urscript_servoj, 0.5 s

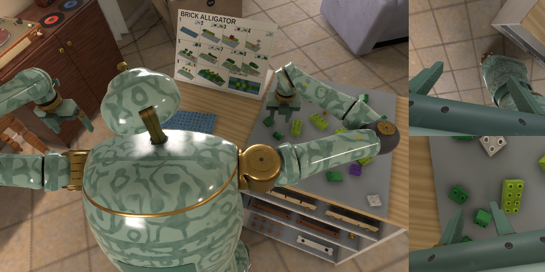R joints 117 80 -90 128 -124 112 16, 454 -347 67, 2 1 -100, -8 -100 -1, 44. L joints 54 126 -9 140 161 -100 65, 335 353 197, 0 0 -100, 0 -100 0, 110. Torso joints 107. Base. Camera -157 -180 857, 56 11 -82, 5 -99 -11
servoj([2.0335, 1.3919, -1.5692, 2.2339, -2.1610, 1.9634, 0.2849]) # right
rq_move(152) # right
servoj([0.9423, 2.1977, -0.1597, 2.4391, 2.8090, -1.7535, 1.1381]) # left
rq_move(0) # left
set_torso([0.107])
set_base([0.000, 0.000, 0.0000])

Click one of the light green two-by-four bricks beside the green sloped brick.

servoj([1.9948, 1.5592, -1.5683, 2.1603, -2.1897, 1.9427, 0.2567]) # right
servoj([0.9402, 2.1981, -0.1580, 2.4392, 2.8081, -1.7532, 1.1388]) # left
set_base([0.000, 0.000, 0.0004])
